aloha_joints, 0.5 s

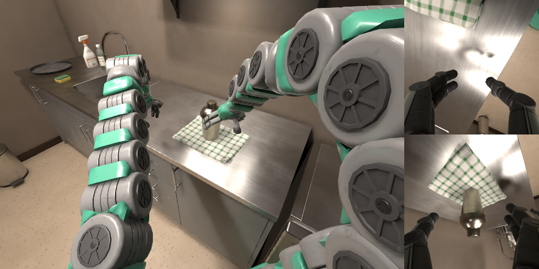R joints 12 -3 -1 31 14 9 -109, 555 -293 191, 60 -4 -80, 6 100 0, 122, tips 0 -70 145, 12 69 146, -12 69 147. L joints -48 21 18 0 -14 33 -29, 796 -32 103, 23 -8 -97, -76 61 -23, 50, tips 0 34 146, 12 -33 147, -12 -33 147. Camera 31 -28 593, 74 -25 -63, -32 -95 0
[-0.843, 0.367, 0.317, -0.002, -0.250, 0.572, -0.511, 0.40, 0.000, 0.034, 0.146, 0.012, -0.033, 0.147, -0.012, -0.033, 0.147, 0.217, -0.045, -0.014, 0.539, 0.245, 0.165, -1.898, 0.96, 0.000, -0.070, 0.145, 0.012, 0.069, 0.146, -0.012, 0.069, 0.147]

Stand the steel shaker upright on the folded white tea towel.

[-0.844, 0.366, 0.318, -0.001, -0.251, 0.571, -0.510, 0.40, 0.000, 0.035, 0.145, 0.012, -0.033, 0.147, -0.012, -0.033, 0.147, 0.222, -0.045, -0.024, 0.527, 0.245, 0.193, -1.888, 0.96, 0.000, -0.070, 0.145, 0.012, 0.069, 0.146, -0.012, 0.069, 0.147]
